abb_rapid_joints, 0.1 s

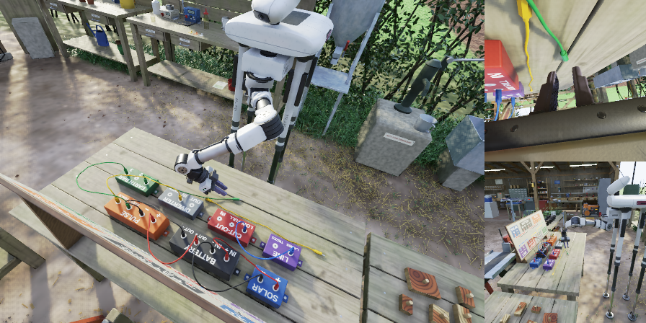R joints -32 104 119 100 -97 -106 3, 669 52 66, -30 67 -68, -91 -42 -1, 22. Torso joints 662. Base. Camera 1208 311 854, -67 -24 -71, -42 90 9
MoveAbsJ [-32.2,104.5,119.1,100.5,-97.3,-106.3,2.9], vmax, fine, tool0;
g_MoveTo 21.6;
Set_torso [662.0];
Set_base [0.0,0.0,0.0];

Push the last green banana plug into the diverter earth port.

MoveAbsJ [-30.9,105.0,121.2,99.8,-97.7,-105.6,4.3], vmax, fine, tool0;
Set_base [0.0,0.1,0.0];
